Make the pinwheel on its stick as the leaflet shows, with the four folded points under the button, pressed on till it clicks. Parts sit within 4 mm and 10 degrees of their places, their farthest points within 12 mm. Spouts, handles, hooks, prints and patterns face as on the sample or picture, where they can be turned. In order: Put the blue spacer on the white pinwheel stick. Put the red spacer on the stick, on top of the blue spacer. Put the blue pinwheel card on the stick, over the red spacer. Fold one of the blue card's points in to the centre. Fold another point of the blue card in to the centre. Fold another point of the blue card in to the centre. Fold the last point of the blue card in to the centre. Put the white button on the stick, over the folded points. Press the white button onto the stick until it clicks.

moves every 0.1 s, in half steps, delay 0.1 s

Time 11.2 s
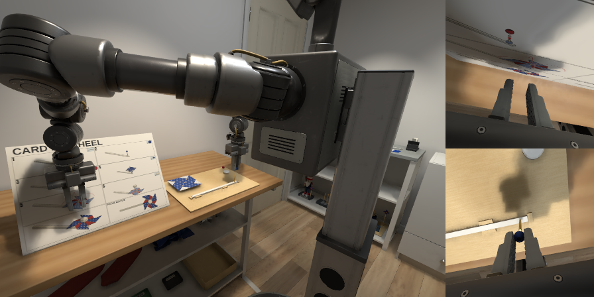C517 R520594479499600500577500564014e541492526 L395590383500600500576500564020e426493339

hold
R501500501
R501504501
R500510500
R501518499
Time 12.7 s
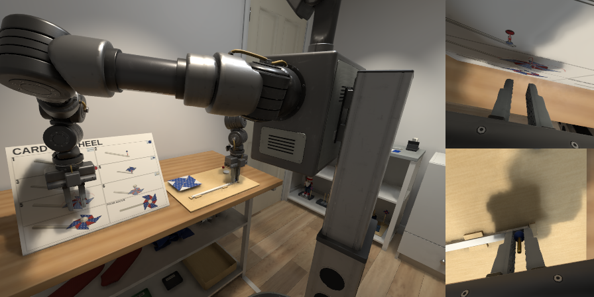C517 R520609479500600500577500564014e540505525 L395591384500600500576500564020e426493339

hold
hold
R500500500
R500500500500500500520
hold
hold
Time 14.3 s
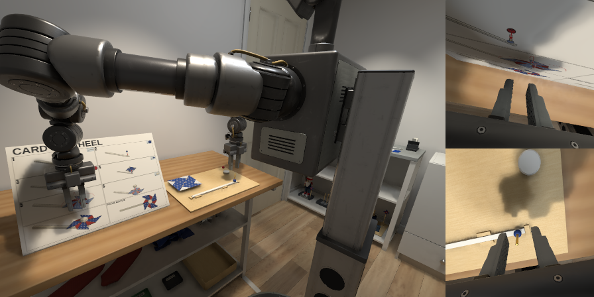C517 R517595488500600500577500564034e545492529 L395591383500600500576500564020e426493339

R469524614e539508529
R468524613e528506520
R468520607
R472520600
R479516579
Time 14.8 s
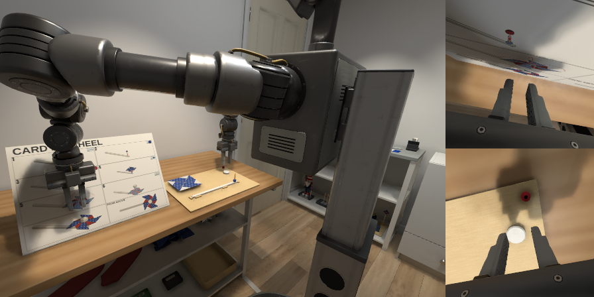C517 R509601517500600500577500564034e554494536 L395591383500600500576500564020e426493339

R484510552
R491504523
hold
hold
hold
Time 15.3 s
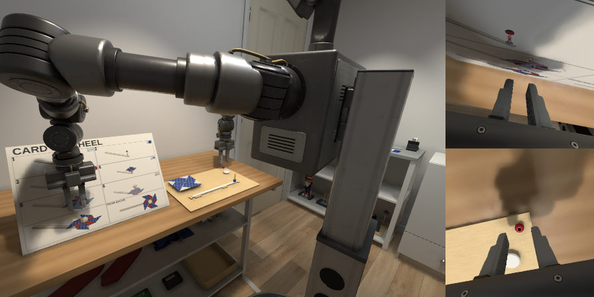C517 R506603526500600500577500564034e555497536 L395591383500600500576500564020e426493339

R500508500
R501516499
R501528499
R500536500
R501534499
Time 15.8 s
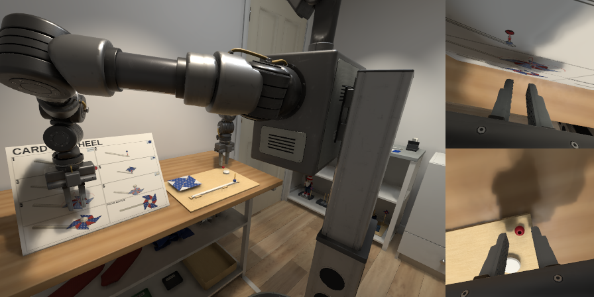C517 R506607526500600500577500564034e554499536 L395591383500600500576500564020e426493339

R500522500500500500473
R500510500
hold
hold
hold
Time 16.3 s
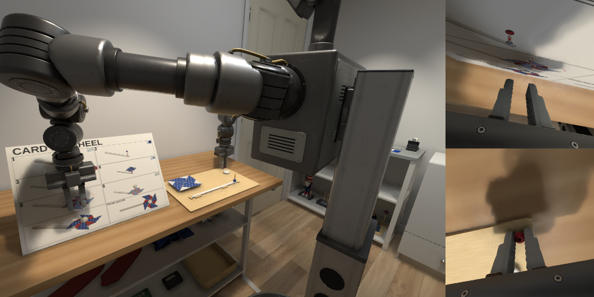C517 R506612526500600500577500564014e553503535 L395591384500600500576500564020e426493339

hold
R500496500
R501486499
R503470492
R509444472
R518424444e507440501
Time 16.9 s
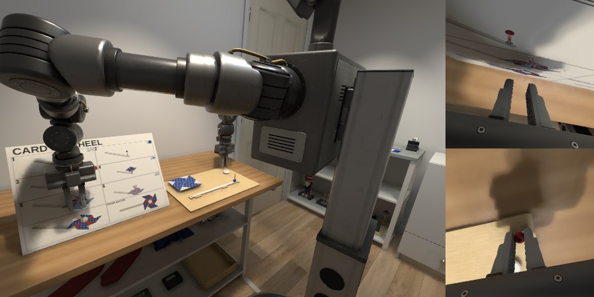C517 R506607525500600500577500564014e554501536 L395591384500600500576500564020e426493339

R524432415
R531450394
R534476389
R534492386 L500500500
R532502390e452502466
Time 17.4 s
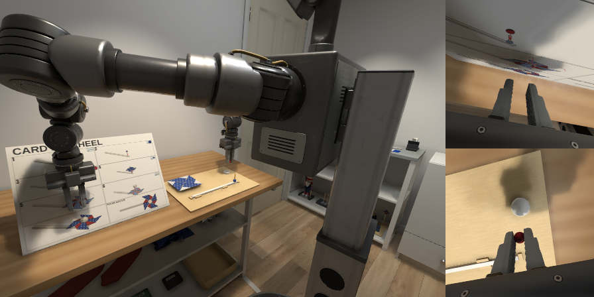C517 R513594503499600501577500564014e553490534 L395590383500600500576500564020e426493339

R531500397
R524500421
R515500449
R507500476
hold
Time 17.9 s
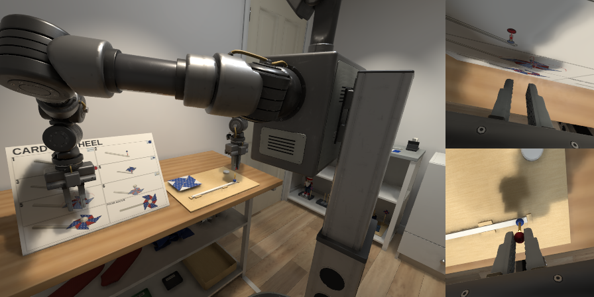C517 R519594480500600500577500564014e542492526 L395591383500600500576500564020e426493338

hold
hold
R500504500
R500510500
R500520503
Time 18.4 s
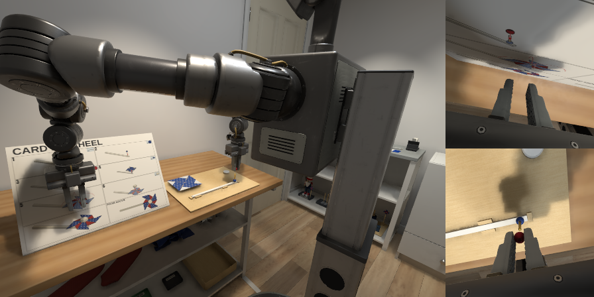C517 R520594479500600500577500564014e542492526 L395591383500600500576500564020e426493338

R500526503
R499530501
R500532500
R500532500
R501528499
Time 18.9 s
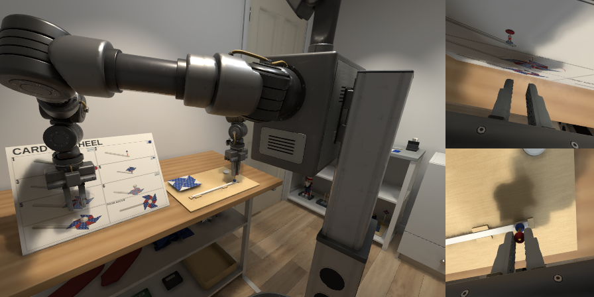C517 R519602480500600500577500564014e541498526 L395591383500600500576500564020e426493338

R501522499
R500514500
hold
hold
hold
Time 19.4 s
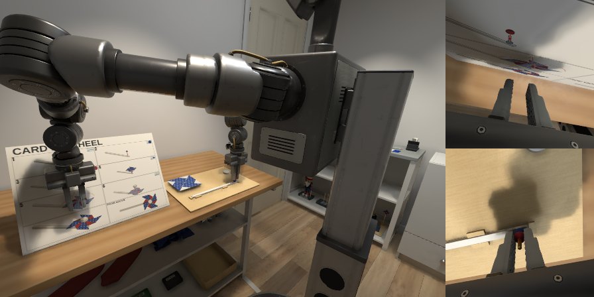C517 R519606480500600500577500564014e541503526 L395591383500600500576500564020e426493338

R500500500500500500520
hold
hold
hold
hold
hold
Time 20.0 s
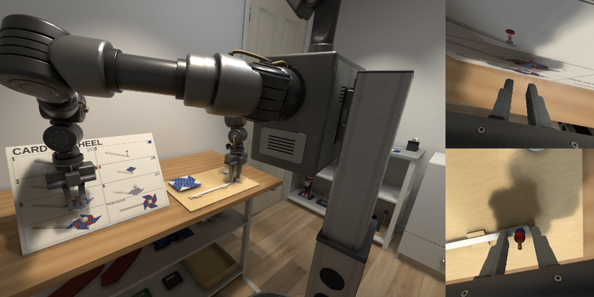C517 R519606480500600500577500564034e541503526 L395591383500600500576500564020e426493338

R500492500 L507500504499500501500
R501480501 L520502514
R499462501 L541502530497500503500
R496446501 L567504549497500503500
R479450504e497452494 L586506562496500504500
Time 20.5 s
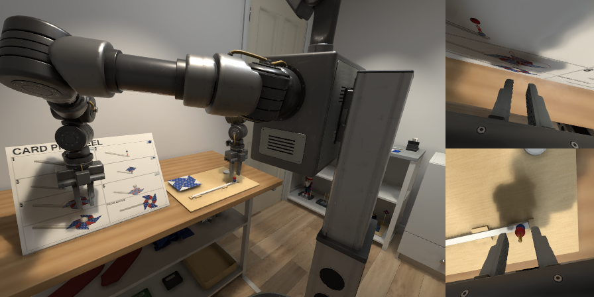C517 R519601480500600500577500564034e541499526 L401591388499600499576502564020e425493340

R455474508e487472484 L594508568496500504500
R429498511500500500486e479494479 L598508572496500504500e491498571
R409514513e471512473 L595510572496500504500e493498585
R395522516e461522460 L595508572496500504500
R394528517e457524453 L598508572496500504500
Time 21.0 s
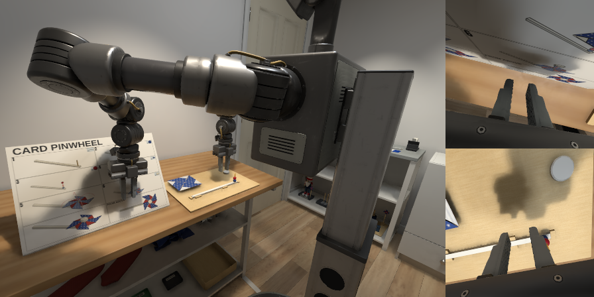C517 R502597482500600500577500564022e537494522 L426593406494600495576508564020e423493356

R402524514 L598508572496500504500
R415520513 L598508572497500506500
R435516511 L600508570496500504500
R463510505 L597508570494500506500e541508631
R484504501 L578508572494500506500e552490628
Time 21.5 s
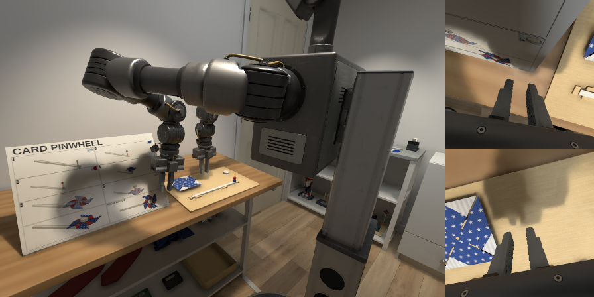C517 R481602485500600500577500564020e527500510 L450595423490599492576513564020e427496387

R496500501 L549510570496500504500e555484608
L505512571497500506500e540496573
L460518570497500506500
L433520569496500504500
L424520566496500504500
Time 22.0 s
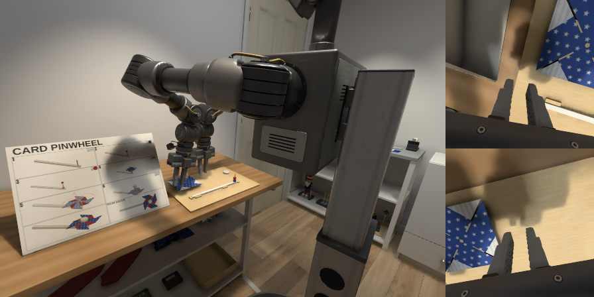C517 R479603486500600500577500564020e526500508 L455599444484598487575521563020e439495412

L434514556497502506500
L456508538499502504500
L476504521
hold
hold
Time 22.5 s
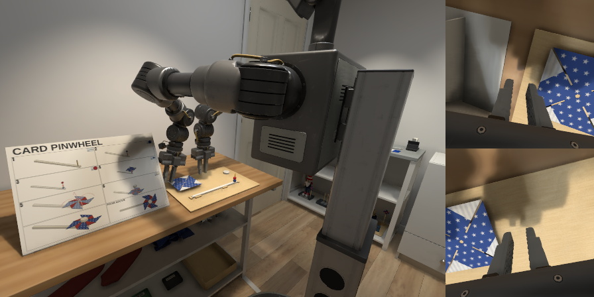C517 R479603486500600500577500564020e526500508 L443602455481597484575524562020e444499419

L499500499
hold
R501502501 L499502501
R501508501 L499508501
R500518500 L500518500
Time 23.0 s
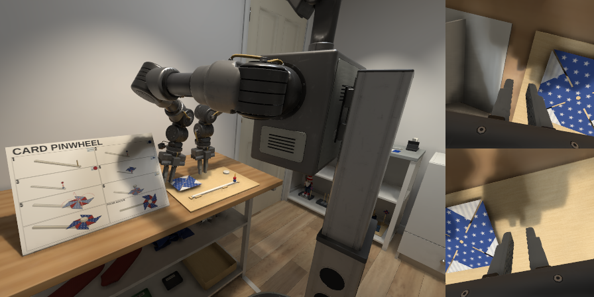C517 R479603486500600500577500564020e526500508 L443603455481597485575524562020e444499418

R500530500 L500528500
R501534499 L500532503501498499500
R500528500 L503526506504498496500
R499518499 L508518509510500490500
R497508497 L515510510513500485500
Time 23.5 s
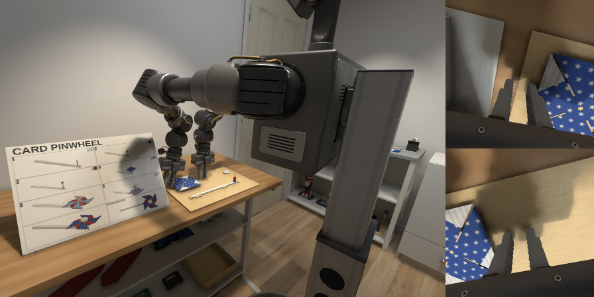C517 R479611486500600500577500564020e526506507 L443609456484598486575521563020e444504419

R494500494 L517504512516500482500
R492498491 L515502513516500482500
R492500491 L513504510513500485500
R494500494 L508502506509500489500
R497500497 L506500506
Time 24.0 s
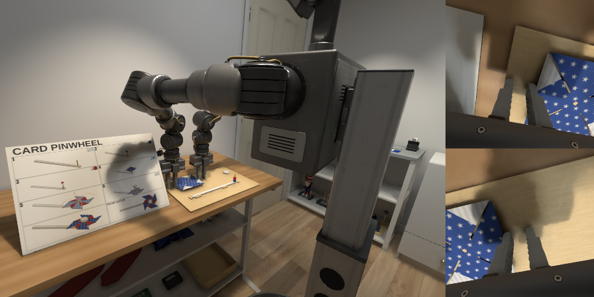C517 R478611484500600500577500564019e524507505 L447611459498600499576502564020e439506411

L504500504
hold
hold
R499490496 L506490503
R503476497 L511478503
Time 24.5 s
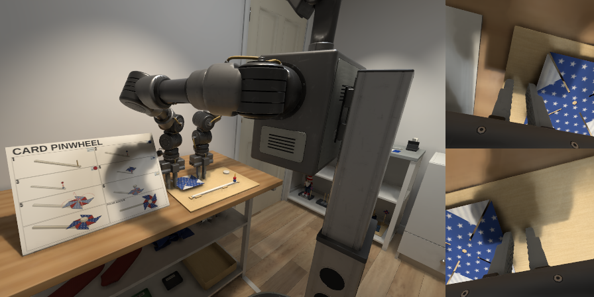C517 R478611484500600500577500564019e524507505 L447611459499600499576501564019e438507410

R520456500 L528458506e501466504
R542444503 L551444509e506456511
R568448506 L575446514
R583460511 L592460517
R589478511e550474557 L596480518
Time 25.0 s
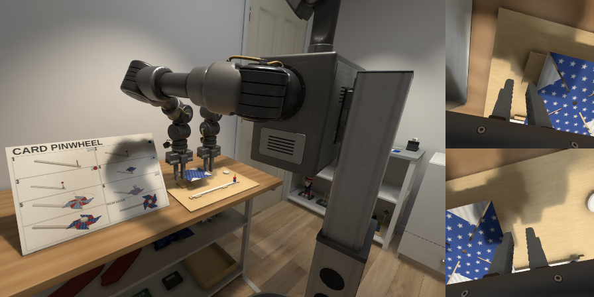C517 R489600486500600501577500564019e530498514 L458600460499600499576501565019e439499412

R589490511e550480554 L597492517
R589498508 L596500515
R592500508 L596500515
R593500510 L599500515
R592498511 L599500515
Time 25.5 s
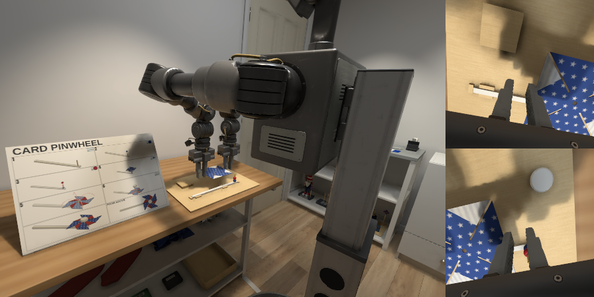C517 R511598489500600501577500564019e543495527 L480598464499600499576501565019e447499423

R588502509 L596502515
R581504508 L586502514
R558504505e535502522 L565504512
R538504502e521500513 L545504509e528504523
R516500499 L524502505
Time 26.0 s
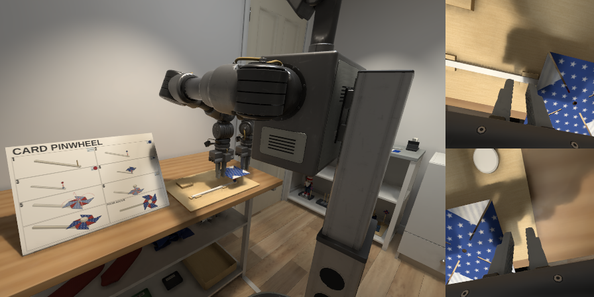C517 R532599492500600501577500564019e555496537 L501599467499600499576501565019e459502434

R501498499
hold
hold
R497502497 L504502504
R497504497 L506506503
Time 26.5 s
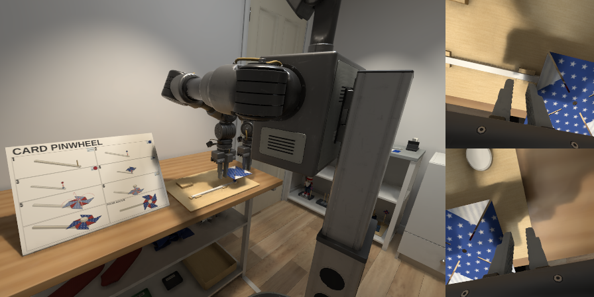C517 R535599493500600500577500564019e557496537 L504599467499600499576501565019e461502435

R497510497 L506510503
R497514497 L503512503
R497512497 L503512503
R497506497 L503508503
R497502497 L504504501
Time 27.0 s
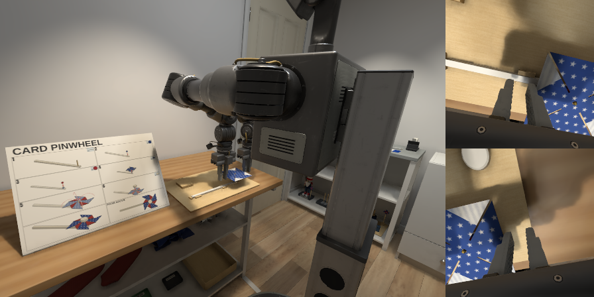C517 R535602493500600500577500564019e557498537 L504602467500600499576501564019e461504436

hold
hold
L503500503
R496500496
R496502496 L503502503
R497506497 L504506501
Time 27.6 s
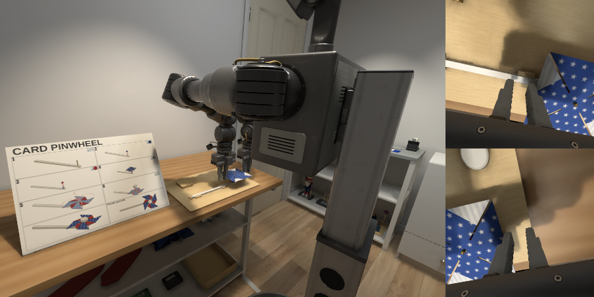C517 R535603492500600500577499564019e557498537 L504602467499600499576501564019e462505436

R497510497 L504510501
R497512497 L504514501
R496512496 L503512503
R497508497 L503508503
R500502500 L500502500
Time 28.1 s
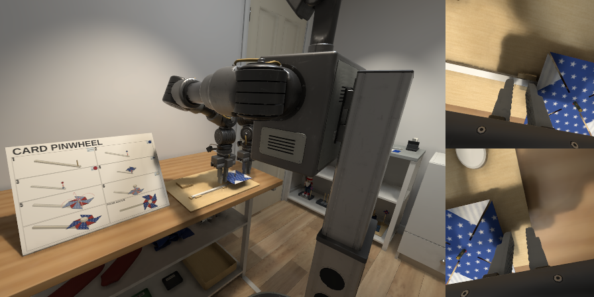C517 R535606492500600500577499564019e556501537 L504605467499600499576501564019e462507436

R504500504 L497498497
R508500503498492510500 L496484496
R511500497500480520500 L497468497
R517500489501462535500 L503458503500490500500
R520500480501450550480 L511458509500478500500
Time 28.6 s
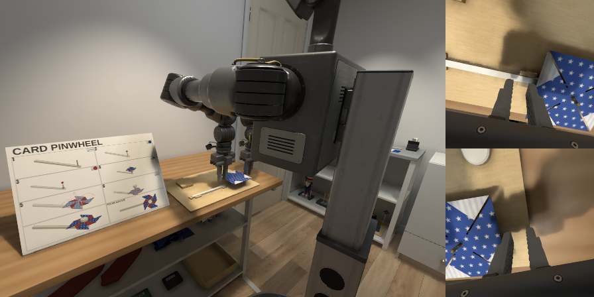C517 R536606493493600500572505569020e561503540 L503602467500600500577500564020e461505435

R519498482505454548500e654592543 L520472514500468500500
R516498487509464541500e661604524 L524488519499462501500
R511500489510470535500e668602503 L525496520500460500500
R510500487510470533500e678592485 L521498519500460500500
R510498487511472534500e677576467 L522500517500458500540
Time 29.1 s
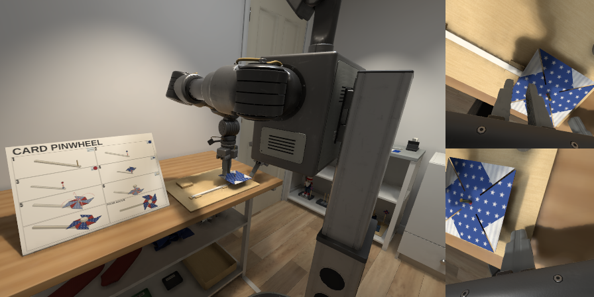C517 R541606488455589495532522592000e598524548 L509596471500600500552500586020e464502437

R510498490514474534500e667566454 L524500519500456500540e528498517
R510498493515476536500e645554445 L525500520500454500540e531486520
R509496492515476536500e621540443 L524498521501454501540e531492517
R509496492518476536500e595528449 L525500520501452501540e527508516
R509498489521476538500 L525502520500432500536e528516514
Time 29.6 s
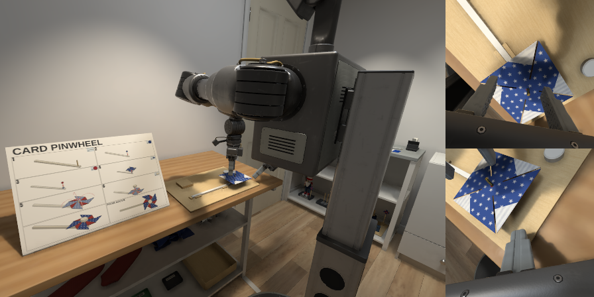C517 R544605485433573492504515599000e636540537 L515596476499600500513500599071e471502442

R509500489522476540500 L525506520500410500500e530508513
R507498493517484528500e534514475 L515512513500398500500e520512509
R503498497508494514500 L506516506500396500500e506526503
R499498499 L499520501500402500500e501516499
L497524497500416500500e503518500
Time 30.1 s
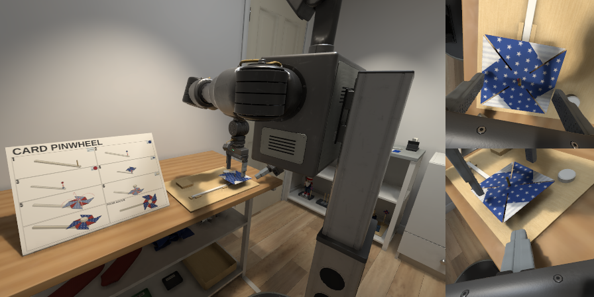C517 R546605484419558490488500599000e649544529 L520598480500600500441500581100e476506445

L499520499501442501500e501518499
L503520500501468501500
L501514501500488500500
L500508500
L499506499
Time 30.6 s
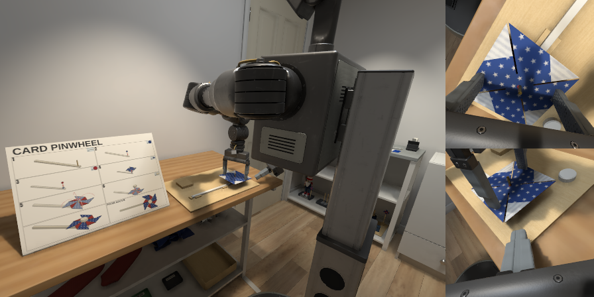C517 R546605484419557491488500599000e649544528 L519603480500600500411500546100e477511444

L499504499500500500500
hold
hold
hold
R497500500
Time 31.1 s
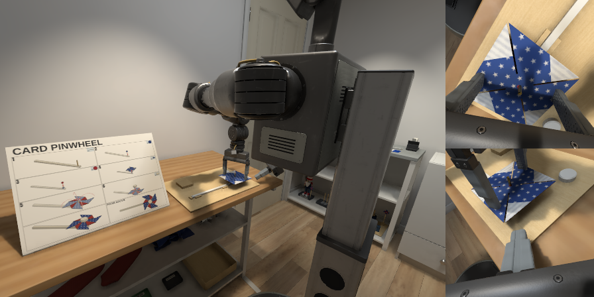C517 R546605483419557491488500599000e649544528 L519603480500600500411500545100e477511444

R489508497
R477514494
R469510494
R468500495
R473486495
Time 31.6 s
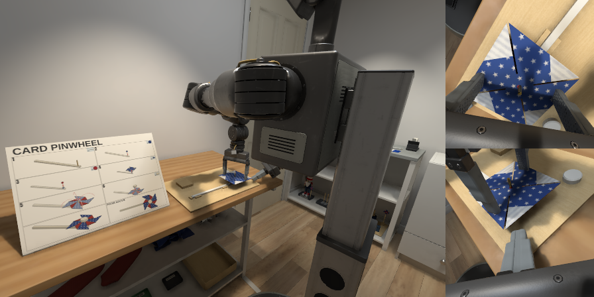C517 R541607482419557491488500599000e645548528 L519603480500600500411500545100e477511444

R480474497
R480468500
R476470501
R469474502
R463484502
